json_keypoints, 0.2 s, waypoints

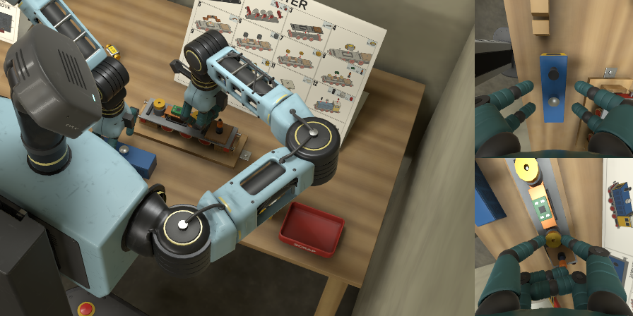R 445 -46 94, 0 0 -100, 99 -14 0, 20, tips 18 -18 131, 19 17 132, -19 -19 81, -19 12 105. L 304 89 62, 0 0 -100, 98 17 0, 54, tips 19 35 118, 19 -35 118, -19 -35 118, -19 35 118. Base. Camera -388 -540 1459, 48 24 -84, 52 -85 6
{"right": {"points": [444.5, -46.5, 213.5, 425.1, -43.7, 93.5, 464.3, -49.1, 93.6], "thumb": [18.3, -18.4, 131.4], "index": [18.6, 17.4, 132.0], "middle": [-18.6, -19.2, 81.0], "ring": [-18.6, 12.0, 104.7]}, "left": {"points": [303.9, 88.9, 182.2, 340.2, 95.2, 62.2, 267.8, 82.4, 62.1], "thumb": [18.6, 35.2, 117.9], "index": [18.6, -34.6, 117.8], "middle": [-18.6, -34.8, 117.8], "ring": [-18.6, 34.9, 117.9]}, "base": [0.0, 0.0, 0.000]}

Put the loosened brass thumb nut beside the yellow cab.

{"right": {"points": [455.8, -43.5, 213.9, 445.4, -49.2, 93.9, 466.1, -37.4, 94.0], "thumb": [17.3, -12.9, 129.4], "index": [18.6, 3.8, 126.5], "middle": [-18.6, -21.3, 85.3], "ring": [-18.6, 21.1, 91.7]}, "left": {"points": [303.8, 89.0, 182.2, 340.3, 95.3, 62.2, 267.5, 82.4, 62.2], "index": [18.6, -34.0, 117.8], "middle": [-18.6, -35.0, 117.9], "ring": [-18.6, 35.0, 117.8]}, "base": [-0.1, 0.0, 0.000]}
